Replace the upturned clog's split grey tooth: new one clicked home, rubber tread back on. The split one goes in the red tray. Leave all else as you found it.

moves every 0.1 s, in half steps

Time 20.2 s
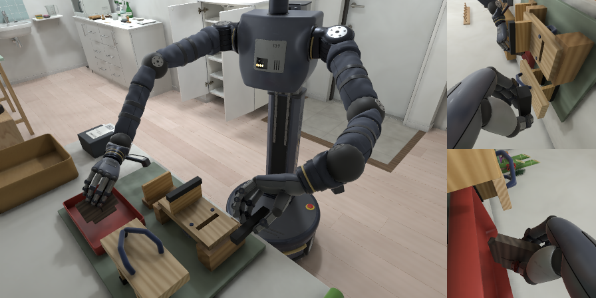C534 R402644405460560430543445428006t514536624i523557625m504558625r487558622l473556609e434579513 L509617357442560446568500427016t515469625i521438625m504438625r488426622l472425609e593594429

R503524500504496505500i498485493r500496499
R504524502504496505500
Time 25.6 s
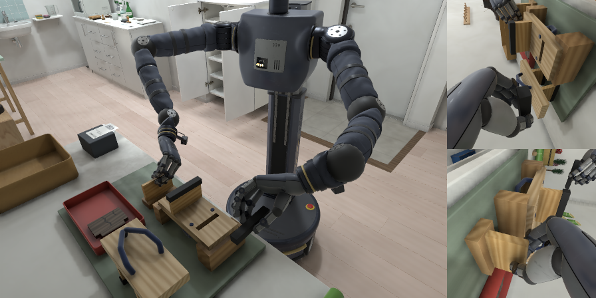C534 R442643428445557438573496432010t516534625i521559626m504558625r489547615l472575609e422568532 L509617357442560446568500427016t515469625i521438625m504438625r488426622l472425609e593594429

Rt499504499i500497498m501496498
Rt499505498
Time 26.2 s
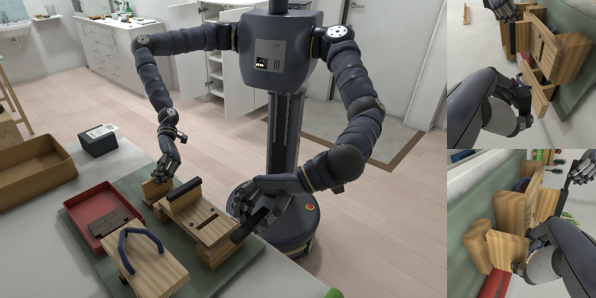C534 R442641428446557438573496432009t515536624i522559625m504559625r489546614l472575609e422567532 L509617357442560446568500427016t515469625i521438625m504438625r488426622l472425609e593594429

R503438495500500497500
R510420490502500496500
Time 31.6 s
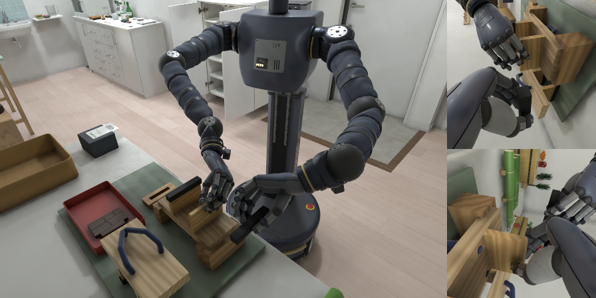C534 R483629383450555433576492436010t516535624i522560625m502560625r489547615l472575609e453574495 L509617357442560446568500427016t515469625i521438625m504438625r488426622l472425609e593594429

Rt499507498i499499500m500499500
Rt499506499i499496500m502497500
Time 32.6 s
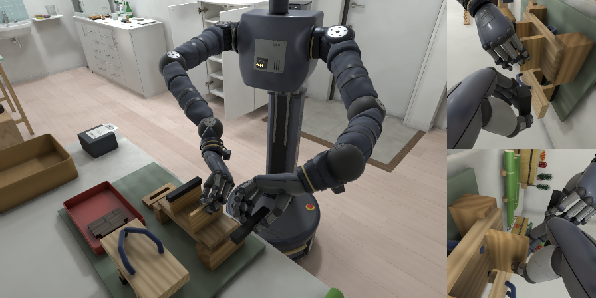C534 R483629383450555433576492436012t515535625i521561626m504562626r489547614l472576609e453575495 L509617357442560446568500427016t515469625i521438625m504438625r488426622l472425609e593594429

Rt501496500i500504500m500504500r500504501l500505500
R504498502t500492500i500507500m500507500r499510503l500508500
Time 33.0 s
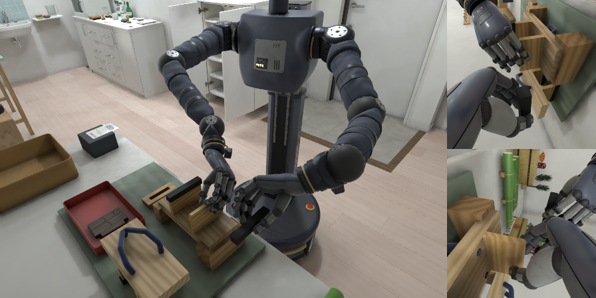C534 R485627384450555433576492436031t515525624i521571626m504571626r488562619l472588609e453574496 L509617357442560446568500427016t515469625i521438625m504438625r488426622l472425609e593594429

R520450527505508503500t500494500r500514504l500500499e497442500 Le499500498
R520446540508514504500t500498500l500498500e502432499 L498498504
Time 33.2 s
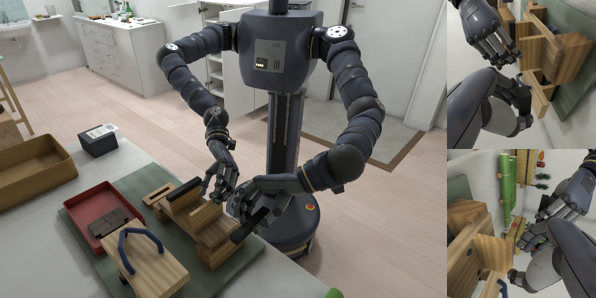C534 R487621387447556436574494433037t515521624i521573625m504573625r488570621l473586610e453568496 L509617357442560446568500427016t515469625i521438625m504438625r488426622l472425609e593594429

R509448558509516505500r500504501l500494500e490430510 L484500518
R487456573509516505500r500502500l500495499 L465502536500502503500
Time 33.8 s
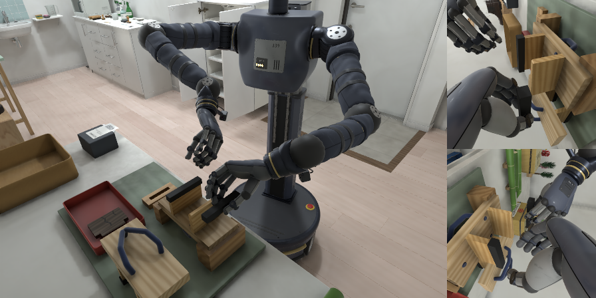C534 R474613414441559445568500427037t515521624i521573625m503573625r488573621l472576609e438554510 L492618374438558447566501425016t515469625i521438625m504438625r488426622l472425609e593600431

R443494573l500498500e448488572 L451510551
R461496553e463492556 L467514535
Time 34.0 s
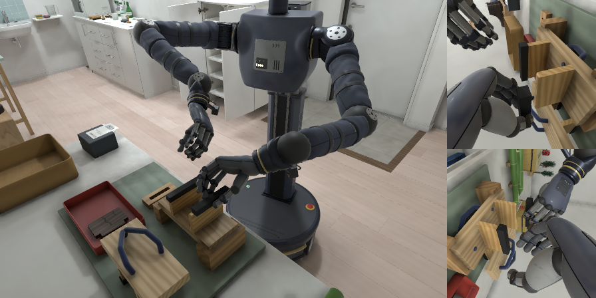C534 R468612421441559445568500427037t515521624i521573625m503573625r488573622l472576609e431552519 L487619379437557447565502424016t515469625i521438625m504438625r488426622l472425609e592603432

R479498528502502499500e481494531 L476520528501502502500
L478520523
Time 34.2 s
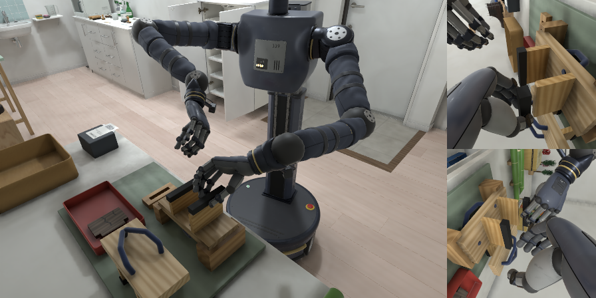C534 R467612423441560446568499426037t515521624i521573625m503573625r488573622l472576609e429552522 L485621382437557448565503424016t515469625i521438625m504438625r488426622l472425609e591604433

L487512513
hold
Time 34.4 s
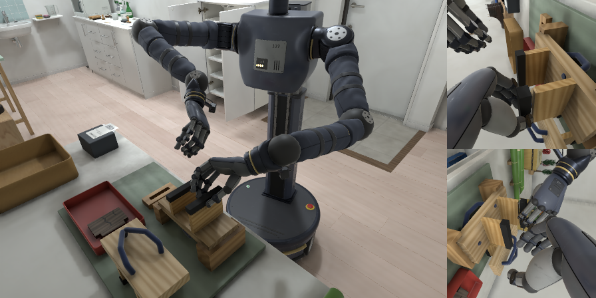C534 R467612423441560446568500426037t515521624i521573625m503573625r488573622l472576609e429552522 L484622383436557448565503424016t515469625i521438625m504438625r488426622l472425609e590605434

R500500500
L501500502
hold
L500500500
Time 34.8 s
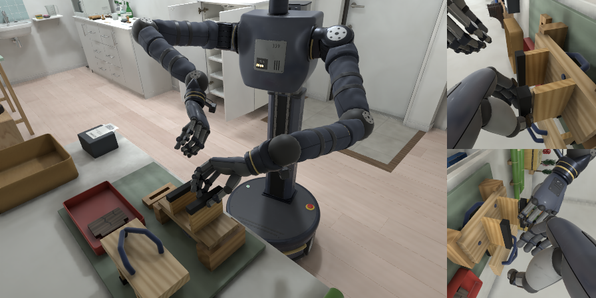C534 R467612423441560446568500426037t515521624i521573625m503573625r488573622l472576609e429552522 L484622383436557448565503424016t515469625i521438625m504438625r488426622l472425609e591605434

hold
R497500500
hold
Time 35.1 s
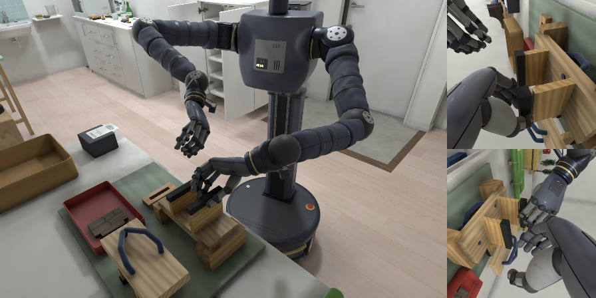C534 R467612423441560446568500426037t515521624i521573625m503573625r488573622l472576609e429552522 L484622383436557448565503424016t515469625i521438625m504438625r488426622l472425609e590605434

hold
hold
L499502498500498500500
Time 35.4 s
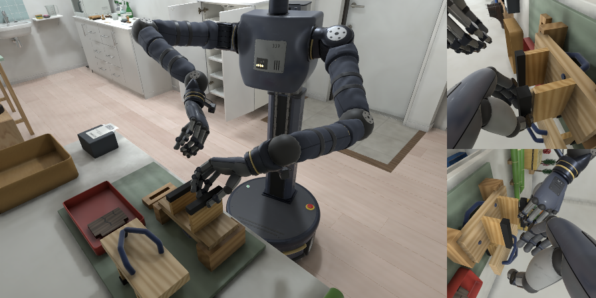C534 R466612423441560446568500426037t515521624i521573625m503573625r488573622l472576609e429552522 L484622383436557448565503424016t515469625i521438625m504438625r488426622l472425609e590605434

L499504498500496500500
L500510500
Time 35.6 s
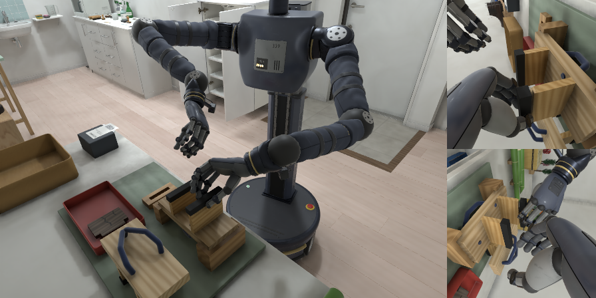C534 R466612423441560446568500426037t515521624i521573625m503573625r488573622l472576609e429552522 L483623382437557447566503425016t515469625i521438625m504438625r488426622l472425609e590606434

L500512500
L500514500
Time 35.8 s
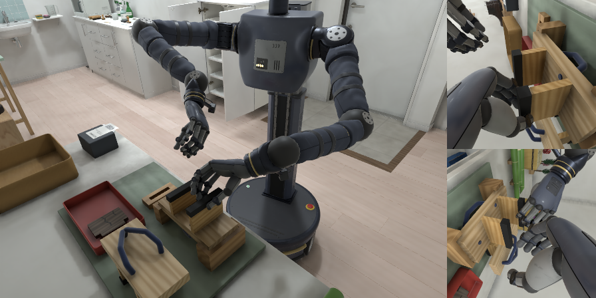C534 R466612423441560446568500426037t515521624i521573625m503573625r488573622l472576609e429552522 L484624382437557447566503425016t515469625i521438625m504438625r488426622l472425609e590606434

L500514500
L500512500
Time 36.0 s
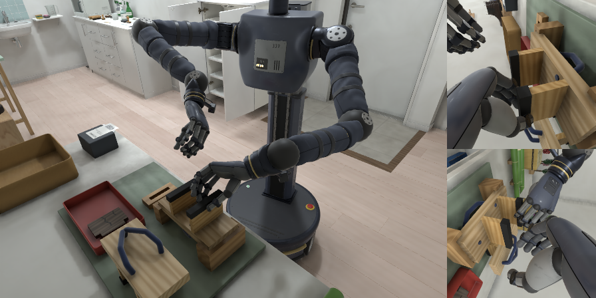C534 R466612423441560446568500426037t515521624i521573625m503573625r488573622l472576609e429552522 L484626382437557447566503425016t515469625i521438625m504438625r488426622l472425609e590607434

L500510500
hold
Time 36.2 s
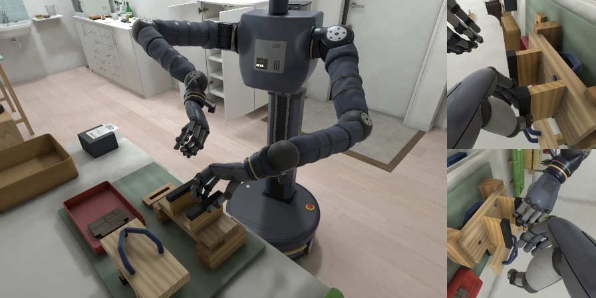C534 R466612423441560446568500426037t515521624i521573625m503573625r488573622l472576609e429552522 L484627382437557447566503425016t515469625i521438625m504438625r488426622l472425609e590607435

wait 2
L500500500t499500500i500499500m500499500
L500498500t501500500i500500501m500501500
Lt500501500i500499500m500499500r500498500l500498500
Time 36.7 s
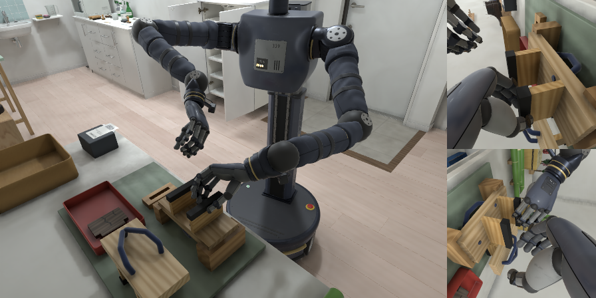C534 R466612423441560446568500426037t515521624i521573625m503573625r488573622l472576609e429552522 L484627382437557447566503425017t515470625i521437626m504437625r488426622l472425609e590607435

L500494500499500498500t500503500i500498500m500497500r500497500l500497500
L499476498497498497500t500504500i500496500m500496500r500495500l500495500
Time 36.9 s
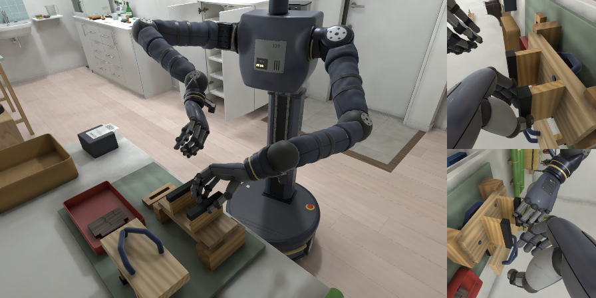C534 R466612423441560446568500426037t515521624i521573625m503573625r488573622l472576609e429552522 L484627382438557447566502425019t515471625i521437626m504436625r488425622l472423609e590607435

L499458493497494497500t500507500i500492500m500492500r500492500l500492500
R501500502 L510460481t500507500i500492500m500492500r500494500l500495500
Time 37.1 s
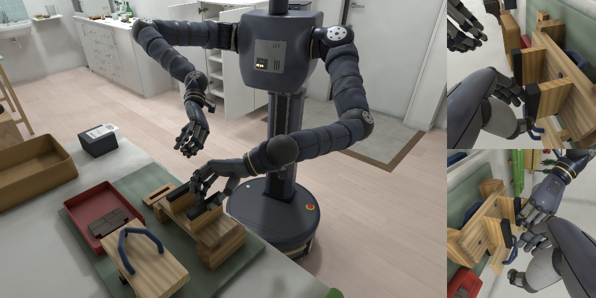C534 R466612423441560446568500426037t515521624i521573625m503573625r488573622l472576609e429552522 L483622381439557445568501426026t515474625i521433626m504433625r488421622l472419610e591605433

L522480474499498498500r500499500l500499500
L522502477m500498500r500504500l500503500
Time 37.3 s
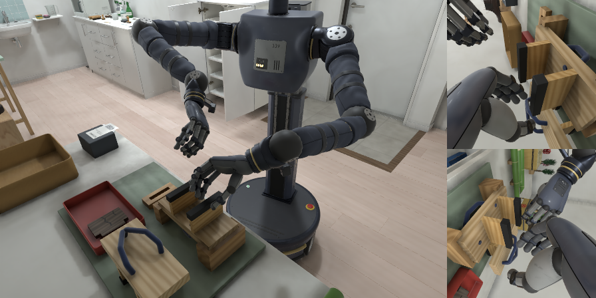C534 R466612423441560446568500426037t515521624i521573625m503573625r488573622l472576609e429552522 L486620379440557444568500427035t515478625i521428626m504428625r487418622l472417610e591603432

L513518487r500506500l500505500
L503526495r500506500l500505500
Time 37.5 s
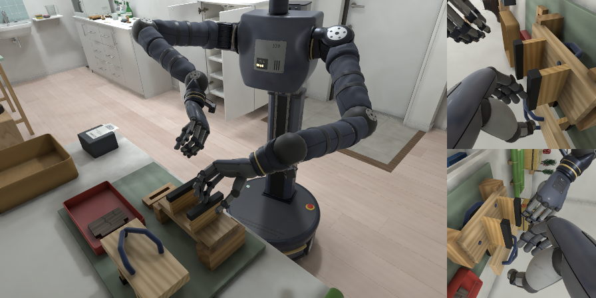C534 R467612423441560446568500426037t515521624i521573625m503573625r488573622l472576609e429552522 L487621377440557444568500427037t515479625i521427626m504427625r488422622l472420610e592603433

L500528500r500505500l500505500
L499528498i501500500
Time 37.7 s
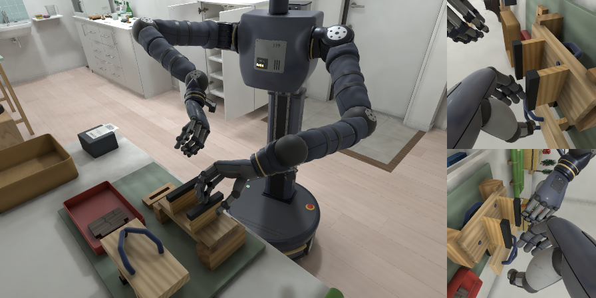C534 R467612423441560446568500426037t515521624i521573625m503573625r488573622l472576609e429552522 L487622377439556444568501427036t515479625i519428625m504427625r488425622l472423610e592604433

hold
Lt500500499
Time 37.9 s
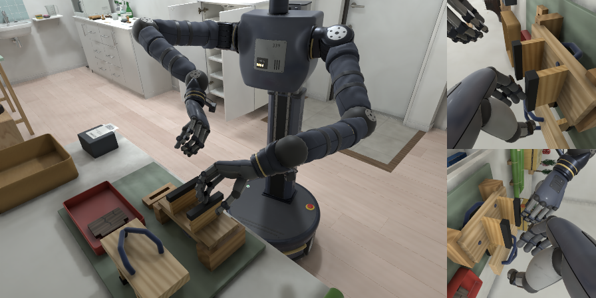C534 R467612423441560446568500426037t515521624i521573625m503573625r488573622l472576609e429552522 L487622377439556444568501427036t515479625i519428625m504427625r488427622l472424610e592604433

hold
L499522496i502498501
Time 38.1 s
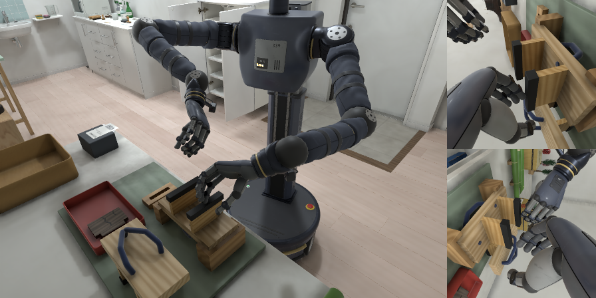C534 R467612423441560446568500426037t515521624i521573625m503573625r488573622l472576609e429552522 L487622377439556444568501427036t515479624i519428625m504427625r488427622l472424610e592604433

L499510496e494502502
L500494497i504498501
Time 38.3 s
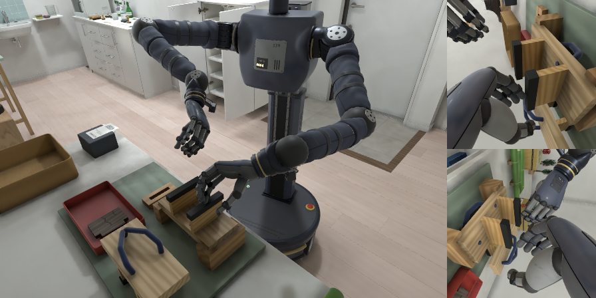C534 R467612423441560446568500426037t515521624i521573625m503573625r488573622l472576609e429552522 L488622377439557444568501427037t515479624i519427626m504427625r488427622l472425610e591604433

L504476505i503499500
L517458514i503500500
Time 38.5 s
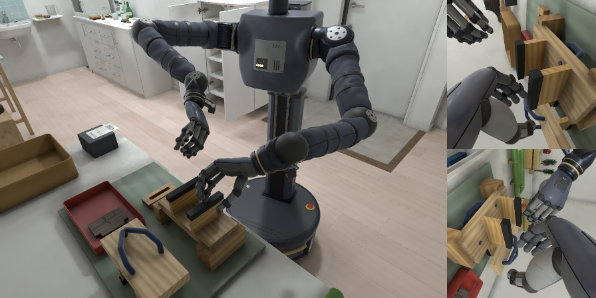C534 R466612423441560446568500426037t515521624i521573625m503573625r488573622l472576609e429552522 L488619378440558444568500427037t515479624i522426626m504427625r488427622l472425610e592604433

R501498502 L546446534500500497500i500501500
L572448552502500496500i499501500
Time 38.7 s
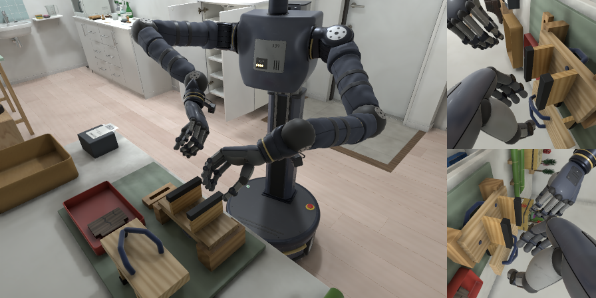C534 R466612423441560446568500426037t515521624i521573625m503573625r488573622l472576609e429552522 L494613382441558444568499427037t515479624i522427626m504427625r488427622l472425610e598602432

L572460552503500497500
L556472539503500497500
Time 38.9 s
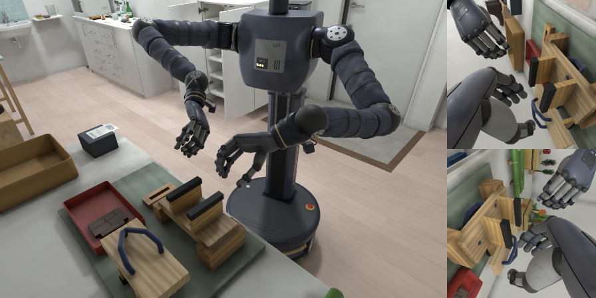C534 R467612423441560446568500426037t515521624i521573625m503573625r488573622l472576609e429552522 L502609387441559445569500427037t515479624i521427626m504427625r488427622l472425610e607601433

L528486521
hold
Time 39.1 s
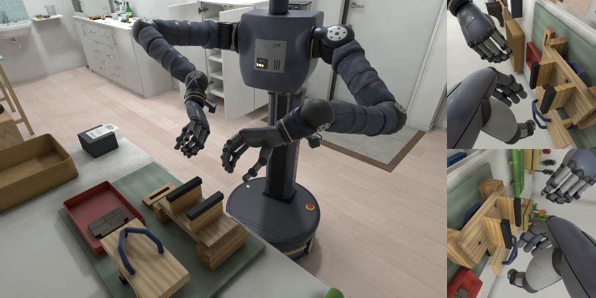C534 R467612423441560446568500426037t515521624i521573625m503573625r488573622l472576609e429552522 L504608389442560445569499427037t515479624i521427626m504427625r488427622l472425610e611601433

hold
L500500500
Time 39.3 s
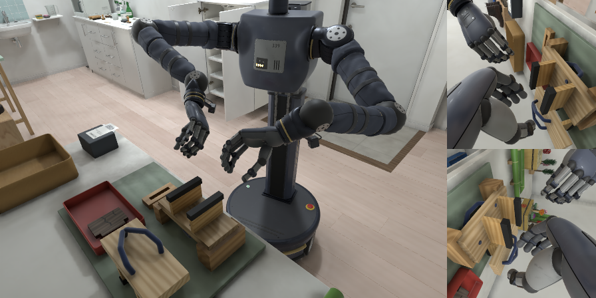C534 R466612423441560446568500426037t515521624i521573625m503573625r488573622l472576609e429552522 L504608389442560445568499427037t515479624i521427626m504427625r488427622l472425610e611601433

hold
hold
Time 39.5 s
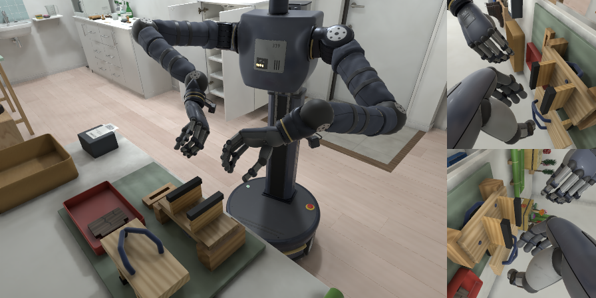C534 R466612423441560446568500426037t515521624i521573625m503573625r488573622l472576609e429552522 L504608389442560445568500427037t515479624i521427626m504427625r488427622l472425610e611601433

hold
L500500500
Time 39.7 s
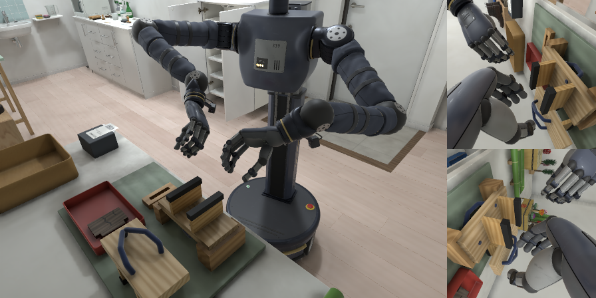C534 R466612423441560446568500426037t515521624i521573625m503573625r488573622l472576609e429552522 L504608389442560445568500427037t515479624i521427626m504427625r488427622l472425610e611601433

hold
hold
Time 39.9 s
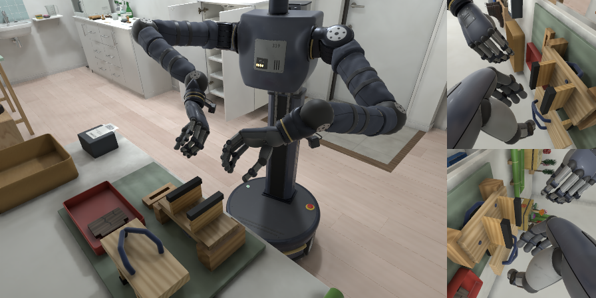C534 R466612423441560446568500426037t515521624i521573625m503573625r488573622l472576609e429552522 L504608389442560445568500427037t515479624i521427626m504427625r488427622l472425610e611601433

hold
hold
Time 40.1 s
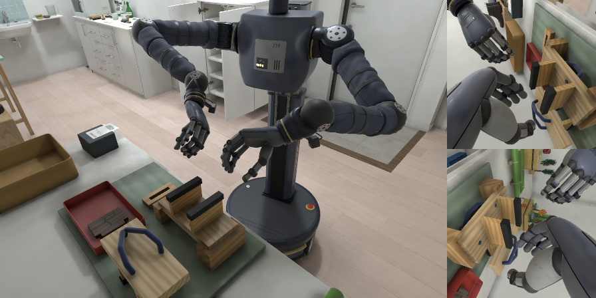C534 R466612423441560446568500426037t515521624i521573625m503573625r488573622l472576609e429552522 L504608389442560445568500427037t515479624i521427626m504427625r488427622l472425610e611601433

done
